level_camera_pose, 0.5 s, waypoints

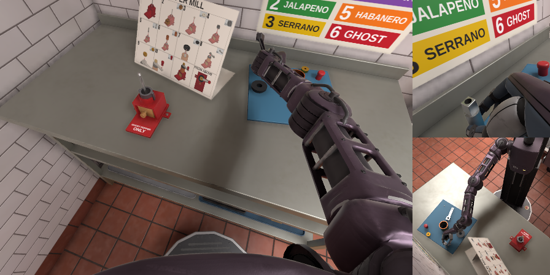R 240 452 658, -15 59 79, 98 0 18, 5, tips 13 26 104, 13 51 105, 5 37 60, -8 34 54, -18 33 49. Base. Head -2 57. Camera 513, 0 84 54, 100 0 0
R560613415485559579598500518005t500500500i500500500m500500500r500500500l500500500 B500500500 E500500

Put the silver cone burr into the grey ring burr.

R559607414484559579598500519000t501511496i502490496m500500496r500500496l501500497
